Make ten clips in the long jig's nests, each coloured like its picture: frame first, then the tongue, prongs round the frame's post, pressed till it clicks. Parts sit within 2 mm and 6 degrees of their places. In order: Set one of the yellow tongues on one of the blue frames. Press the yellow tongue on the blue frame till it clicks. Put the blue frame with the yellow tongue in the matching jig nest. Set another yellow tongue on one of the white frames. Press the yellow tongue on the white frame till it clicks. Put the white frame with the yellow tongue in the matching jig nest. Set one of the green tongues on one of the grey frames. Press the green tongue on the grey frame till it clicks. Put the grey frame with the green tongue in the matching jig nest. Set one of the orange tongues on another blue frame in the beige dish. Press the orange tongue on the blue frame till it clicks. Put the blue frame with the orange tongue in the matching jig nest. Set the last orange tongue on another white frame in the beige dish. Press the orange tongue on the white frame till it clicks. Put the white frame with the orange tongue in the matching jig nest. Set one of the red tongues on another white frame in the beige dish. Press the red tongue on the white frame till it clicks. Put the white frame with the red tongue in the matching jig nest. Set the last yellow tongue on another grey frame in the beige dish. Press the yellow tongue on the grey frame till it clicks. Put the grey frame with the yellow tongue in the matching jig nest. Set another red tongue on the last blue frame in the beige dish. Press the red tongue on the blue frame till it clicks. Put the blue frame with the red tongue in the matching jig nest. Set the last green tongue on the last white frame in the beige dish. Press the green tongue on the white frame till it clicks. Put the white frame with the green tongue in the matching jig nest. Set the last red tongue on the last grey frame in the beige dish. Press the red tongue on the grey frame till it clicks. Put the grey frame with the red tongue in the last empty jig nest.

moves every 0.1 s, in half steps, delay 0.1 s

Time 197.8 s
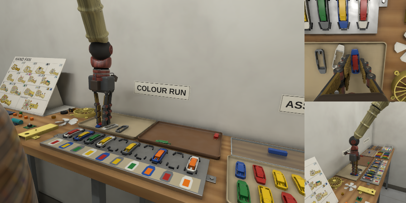C512 R451558418500600500407500538023e443406353

hold
hold
hold
hold
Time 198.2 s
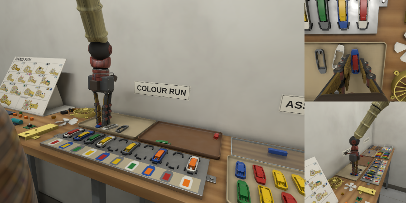C512 R451558418500600500407500538023e443406353

hold
hold
hold
R500478497
R502462496500504500500
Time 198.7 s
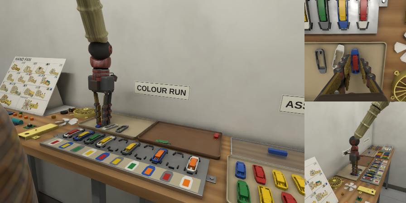C512 R451557418500600500407500538022e443406353

R506460491500516500500
R510476480498532501500
R517484470498556501500
R523484460498578501500
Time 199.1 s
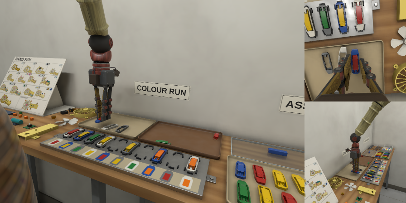C512 R453551415500600500418500558022e444400349

R527486450497594500500
R529486446496602498500
R529490446494604499500
R529492446494606499500
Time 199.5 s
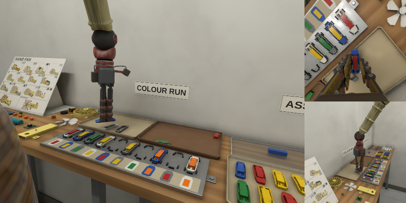C512 R459549404499600498476502597022e448396344

R529494446496606498500
R531494444495606496500
R529494446495606496500
R529496446494606495500
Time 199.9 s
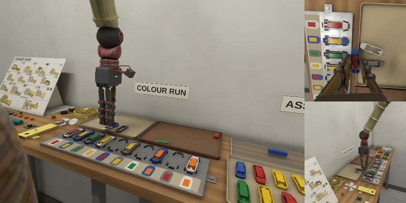C512 R464548395498600496541504591022e451393341

R529500446494606495500
R530502443494606495500
R531504444495606494500
R529504446495606494500
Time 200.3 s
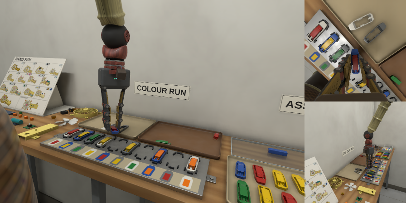C512 R470549382497600494596504528022e456390336

R526506448494598495500
R524506455494584495500
R518508467496562495500
R512508479498542497500
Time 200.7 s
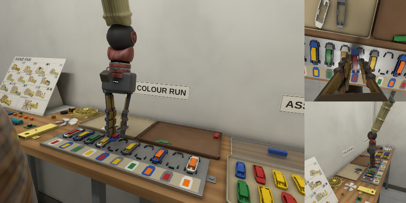C512 R475551374496600492596501473022e459390333

R506504488499522498500
hold
hold
R500496497500500500500
hold
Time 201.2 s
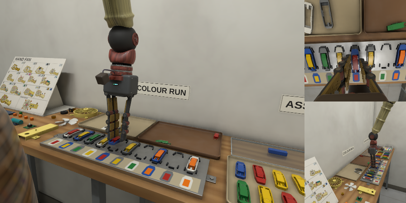C512 R476552372496600492591500459022e461390333

hold
R502502499
R502508499
R502510499500502500500
R502508499
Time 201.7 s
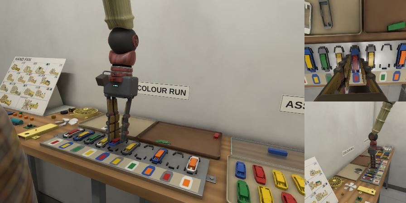C512 R476554372496600492591500459022e461391334

hold
R500500497502500499500
R500498500504502499500
R500500500506502498500
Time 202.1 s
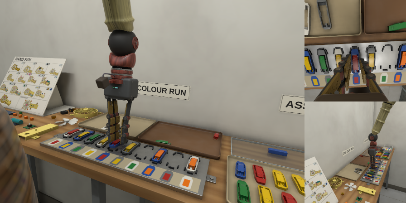C512 R476555373497600492591500458022e461392334

R502500499506502498500
R502500499506500498500
R502498499506498498500
hold
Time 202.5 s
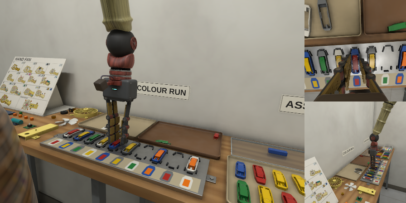C512 R476555373498600497591500458022e461392334

R501498494502496499500
R502498496502496499500
R502498496
R499500496503502498500
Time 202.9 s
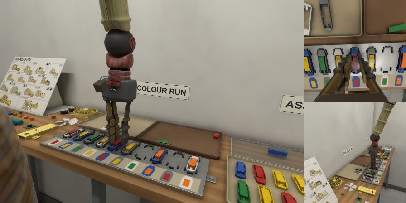C512 R476555373499600498592500460022e460391333

hold
R499500496
R499498496501500502500
hold
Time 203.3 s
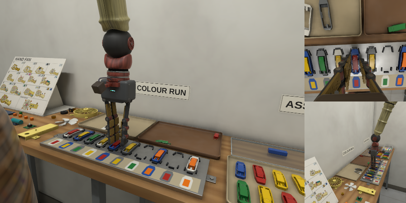C512 R476556373500600500591499459022e460391333

hold
hold
R500498497500500500510
R500498497500500500509
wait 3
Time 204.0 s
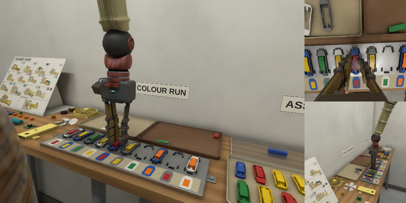C512 R476556372500600500591500459023e460391333

hold
hold
hold
R500486497
